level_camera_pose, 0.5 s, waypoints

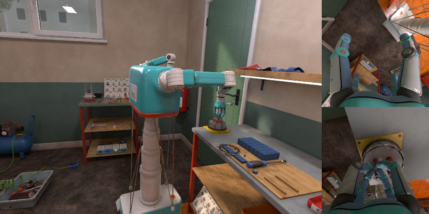R 459 384 1268, -1 100 0, -65 0 -76, 7, tips 0 -9 121, 11 0 122, 0 11 122, -11 0 122. L 88 152 1602, 0 100 0, 36 0 -93, 126, tips 0 73 123, 73 0 123, 0 -73 123, -73 0 123. Base. Camera 482, 1 24 97, 100 -3 0
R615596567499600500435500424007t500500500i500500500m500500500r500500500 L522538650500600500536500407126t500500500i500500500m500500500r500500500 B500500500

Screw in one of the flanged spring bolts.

R615597567500600500403500523000t500518488i471500478m500471478r527500479
